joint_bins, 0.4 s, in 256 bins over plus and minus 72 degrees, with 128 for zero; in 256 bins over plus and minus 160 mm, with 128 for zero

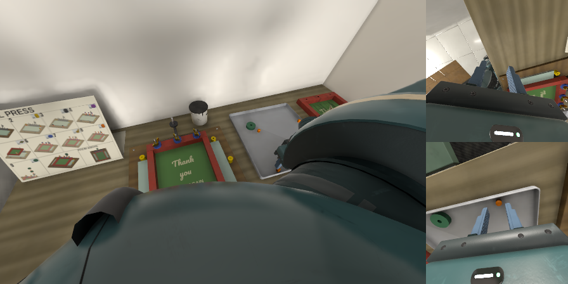R joints 25 107 -79 133 -119 42 57, 182 -420 852, 0 -1 -100, 27 96 -1, 36. L joints 88 87 -83 129 -86 95 -92, 318 351 1036, -1 0 -100, 71 -71 -1, 45. Torso joints 445. Base. Head -31 53. Camera 93 -38 1364, 52 -31 -80, -51 -86 0

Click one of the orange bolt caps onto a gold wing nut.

128 126 127 128 126 129 130 65 128 128 128 128 128 128 128 105 128 128 128 128 128 128
